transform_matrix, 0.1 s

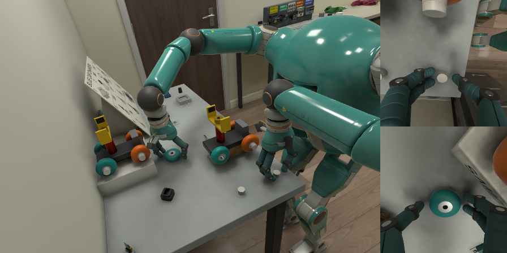R 589 -80 21, -10 -11 -99, 71 -71 1, 72, tips 0 -45 145, 12 44 146, -12 44 146. L 348 161 18, 0 7 -100, -100 1 0, 30, tips 0 24 145, 12 -23 147, -12 -23 146. Base. Camera 679 493 489, -24 -80 -54, -91 38 -16
right matrix: 0.700 0.707 -0.100 0.589 0.698 -0.707 -0.110 -0.080 -0.149 0.008 -0.989 0.021; gripper: 0.072; thumb: 0.000 -0.045 0.145; index: 0.012 0.044 0.146; middle: -0.012 0.044 0.146
left matrix: -0.007 -1.000 0.004 0.348 -0.997 0.007 0.074 0.161 -0.074 -0.003 -0.997 0.018; gripper: 0.030; thumb: 0.000 0.024 0.145; index: 0.012 -0.023 0.147; middle: -0.012 -0.023 0.146
base: 0.000 0.000 0.000

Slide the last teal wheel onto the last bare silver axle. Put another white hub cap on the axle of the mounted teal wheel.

right matrix: 0.700 0.707 -0.099 0.589 0.698 -0.707 -0.110 -0.080 -0.148 0.008 -0.989 0.021; gripper: 0.061; thumb: 0.000 -0.036 0.145; index: 0.012 0.035 0.146; middle: -0.012 0.035 0.146
left matrix: -0.006 -1.000 0.003 0.348 -0.997 0.006 0.074 0.161 -0.074 -0.003 -0.997 0.018; gripper: 0.021; thumb: 0.000 0.016 0.145; index: 0.012 -0.015 0.147; middle: -0.012 -0.015 0.146
